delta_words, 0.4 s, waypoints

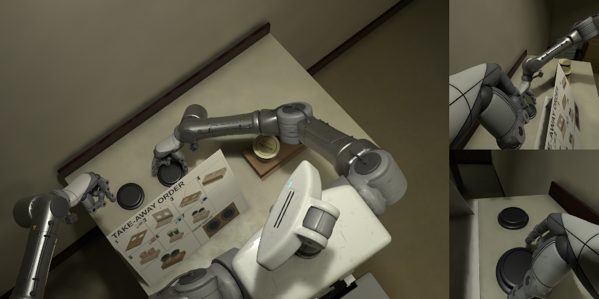R -228 1748 563, 6 89 -46, -100 3 -7, 60, tips 10 -1 134, 16 104 136, 7 47 80, -11 43 71. L -342 1411 375, 49 86 -13, -26 0 -96, 0, tips 22 -47 87, 19 -51 134, 6 -47 80, -11 -43 71. Base. Camera 1785, -2 94 34, 100 2 0

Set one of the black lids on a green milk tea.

R down 16 tipaway 0 close 26t503516500i500484500m500500501r500500500 L right 0t500500500i500499501m500500500r500500500 B500500500
